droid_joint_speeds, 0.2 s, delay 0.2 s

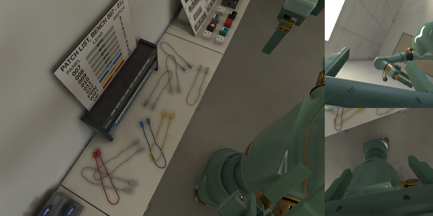R joints 157 26 -98 85 -95 147 -173, 314 -124 636, 2 1 -100, -1 -100 -1, 110. L joints 2 92 43 126 28 62 4, 215 227 741, -25 -83 50, -20 -46 -87, 110. Torso joints 373. Base. Camera 359 330 998, 23 -34 -91, -85 -52 -2

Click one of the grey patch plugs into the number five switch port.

[0.03, -0.01, -0.02, -0.02, -0.01, 0.03, -0.04, 0.00, -0.37, 0.06, -0.01, -0.05, 1.38, -1.16, 0.62, 0.00, -0.007, 0.000, 0.000, 0.00]
